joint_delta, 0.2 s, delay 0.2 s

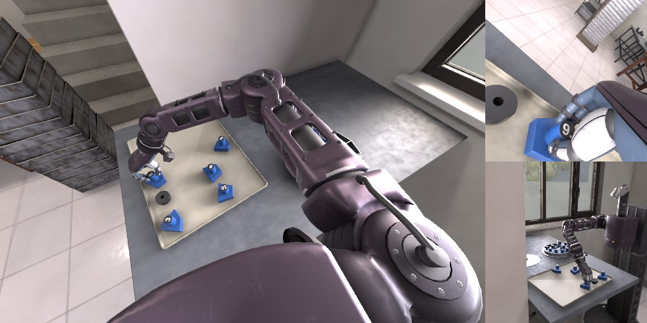R joints 89 6 -105 83 108 -41 -29, 442 164 50, 0 -1 -100, -11 99 -1, 19, tips 12 24 105, 20 55 105, 5 55 106, -8 34 54, -18 33 49. Torso joints 622. Base. Head -20 57. Camera 117 -25 509, 51 -18 -84, -34 -94 0

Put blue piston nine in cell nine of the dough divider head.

R545529527542518467521485t501508498i500496499m501495498r500500497l500500498 B500500500
